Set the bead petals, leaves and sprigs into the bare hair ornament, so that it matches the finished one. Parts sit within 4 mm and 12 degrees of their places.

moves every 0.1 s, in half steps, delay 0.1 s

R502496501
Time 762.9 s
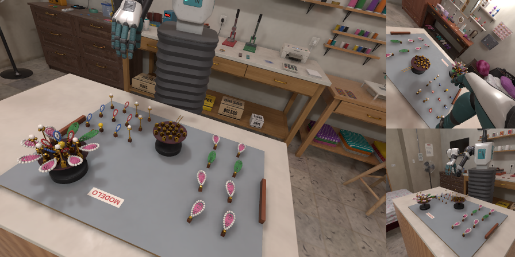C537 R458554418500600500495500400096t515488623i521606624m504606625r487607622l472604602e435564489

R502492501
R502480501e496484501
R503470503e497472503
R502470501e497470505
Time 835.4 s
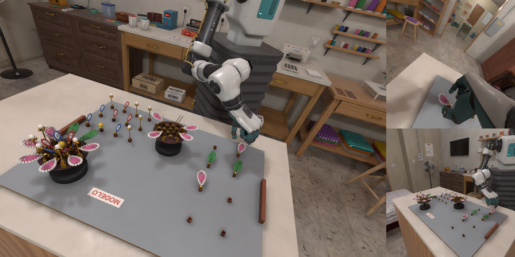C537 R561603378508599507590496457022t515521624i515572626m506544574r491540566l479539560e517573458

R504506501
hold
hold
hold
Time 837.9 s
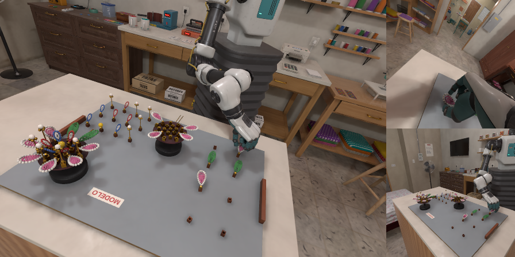C537 R562609378508599508589496454015t515525624i515567626m506544574r491540566l479539560e519574460

Rt500502500i500496499m500500499r499500499l500500499
Rt500502499m500500498r499500498l500500498
Rt500505499i500495499m500500497r500500497
Rl500500498
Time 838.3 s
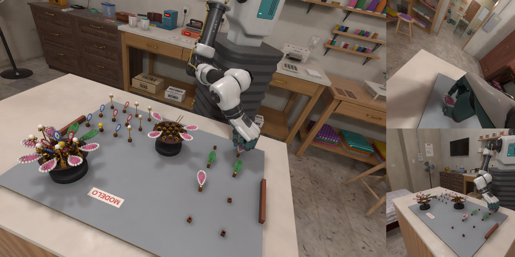C537 R562609378508599508589496454015t515525624i515565626m506544573r490540565l479539559e519574460

Rm500500498r500501498
Rl500500499
R502496499502500501500
R503494497509502502500
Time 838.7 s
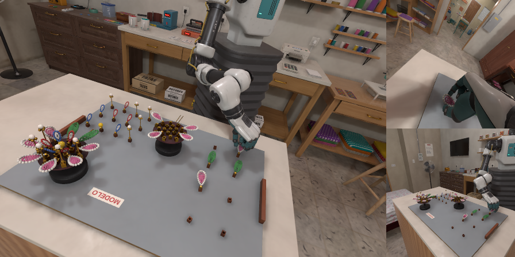C537 R562609378508599508589496454014t515526624i515564626m506544571r490541563l479539557e519574460

R503494495511502503500
hold
R502494501502500501500
R502490501
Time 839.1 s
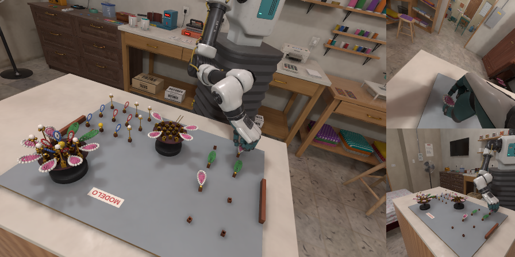C537 R562608378507599513588500453013t515526624i515564626m506544571r490541563l479539557e520573457

R502484501
R501478502
R499470502500502500500
R496462499500506500500
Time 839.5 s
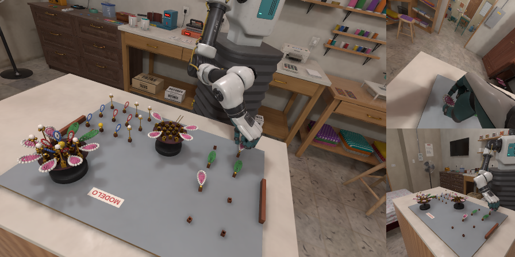C537 R562604378507599513588501453013t515526624i515564626m506544571r490541563l479539557e520573456

R491456498500514500500
R482448495500522500500
R476444494500530500500
R471440491500536500500
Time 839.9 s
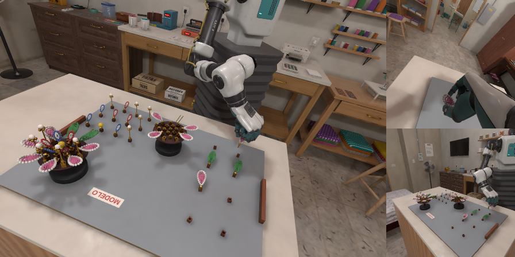C537 R558595376509599512580500440013t515526624i515564626m506544571r490541563l479539557e514571456

R469438492502538499500
R466438491502538499500
R468446490500538500500
R468460490500538500500
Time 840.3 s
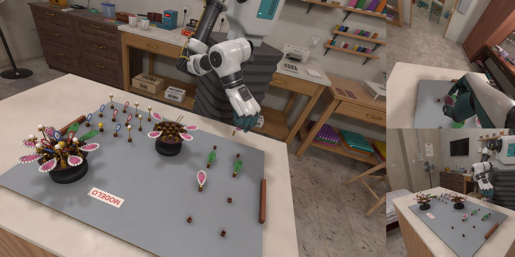C537 R551583374512599510561501420013t515526624i515564626m506544571r490541563l479539557e506569456

R471474491500538500500
R471486491500538500500
R469494492500538500500
R468498490500540500500
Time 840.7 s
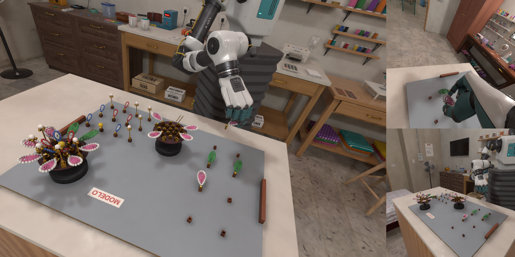C537 R544580372515599506536500407013t515526624i515564626m506544571r490541563l479539557e502568458

R468498490500538500500
R471498491501538502500
R471498491501538502500t501504499
R471498491500538500500
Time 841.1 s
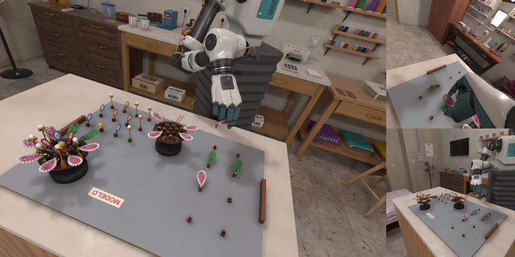C537 R537580370516599502509501400013t515526624i515564626m506544571r490541563l479539557e502569460

R468498490500538500500
R468496490499538502500
R470496490499540502500
R471498491500540500500
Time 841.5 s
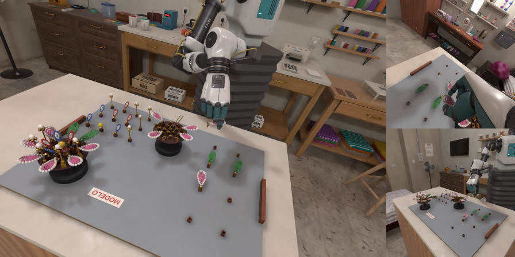C537 R530579367516599497481500402013t515526624i515564626m506544571r490541563l479539557e504570460

R471498491500538500500
R468498490500538500500
R470498490500538500500
R471498491500540500500
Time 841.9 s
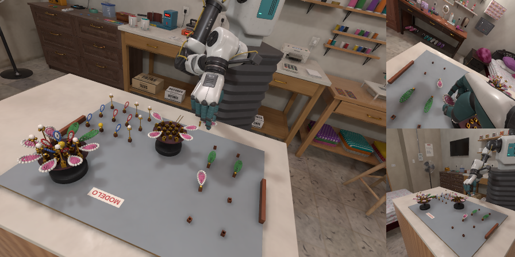C537 R524580365516599494458501409013t515526624i515564626m506544571r490541563l479539557e506570459

R471496491501540502500
R470496490501538502500
R470498490500538500500
R469498492500538500500
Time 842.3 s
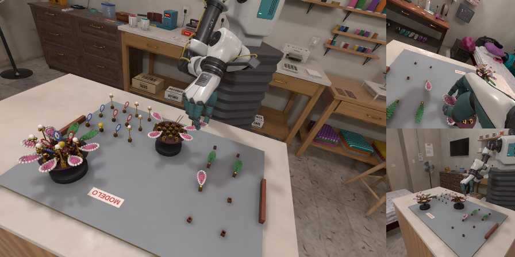C537 R517580362513599489432501427013t515526624i515564626m506544571r490541563l479539557e510570455

R469496492500538500500
R470496490498538501500
R471498491501540502500
R471498491501538502500
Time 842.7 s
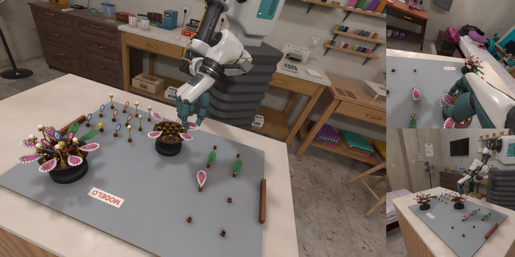C537 R511580360510598486416501446013t515526624i515564626m506544571r490541563l479539557e511569452

R470496490500538500500
R470498490500538500500
R471504491500540500500
R471514491500538500500
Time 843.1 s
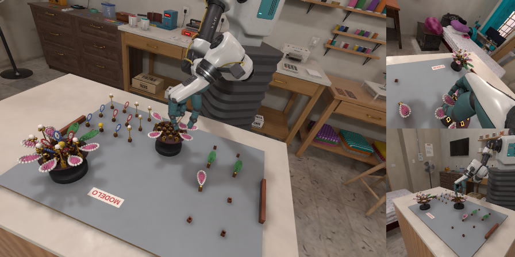C537 R503580358506599484403501475013t515526624i515564626m506544571r490541563l479539557e514566445

R473520493498534501500
R480524495499526502500
R487522497501518502500
R496512499500508500500
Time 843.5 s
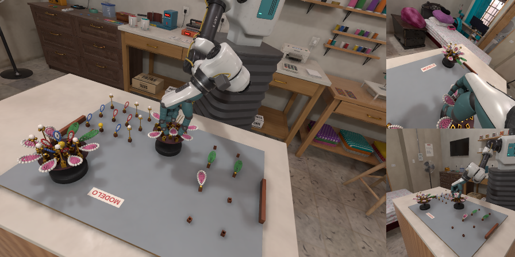C537 R498586356502599483400501494013t515526624i515564626m506544571r490541563l479539557e515565442

hold
R501498502
hold
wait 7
R503496503501500502500
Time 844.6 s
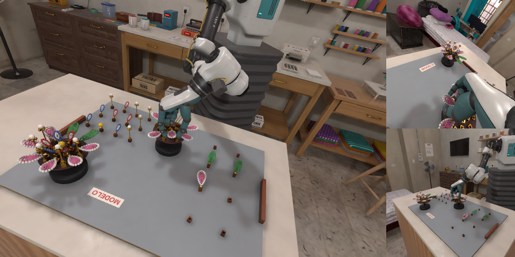C537 R498587356502598483400501495013t515526624i515564626m506544571r490541563l479539557e515565442

R502498501501498504500
R502500501499498504500
R502502501499498504500
R501502502
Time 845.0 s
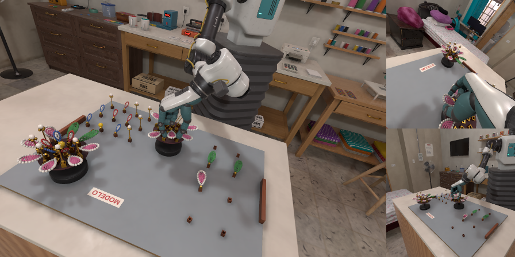C537 R498587356500599483400499494013t515526624i515564626m506544571r490541563l479539557e516565442

R500504500501498502500
R502504501
R505504503
R501502502
